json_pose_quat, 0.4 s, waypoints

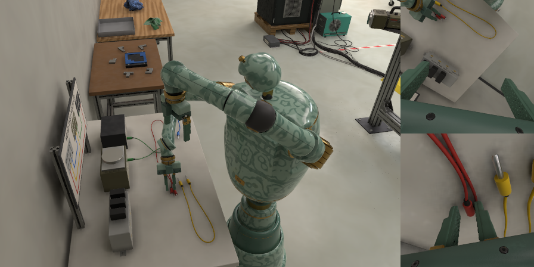R 347 -250 20, 23 44 -87, -89 46 0, 23. L 405 -71 498, 0 0 -100, 0 100 0, 110. Base. Camera 886 718 1180, -47 -64 -61, -80 59 0
{"right": {"position": [0.347, -0.250, 0.020], "rotation": [0.220, -0.501, 0.826, 0.133], "gripper": 0.023}, "left": {"position": [0.405, -0.071, 0.498], "rotation": [0.000, 0.000, -1.000, 0.000], "gripper": 0.110}, "base": [0.000, 0.000, 0.000]}

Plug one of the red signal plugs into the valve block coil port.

{"right": {"position": [0.347, -0.250, 0.018], "rotation": [0.218, -0.501, 0.827, 0.133], "gripper": 0.000}, "left": {"position": [0.406, -0.071, 0.497]}}
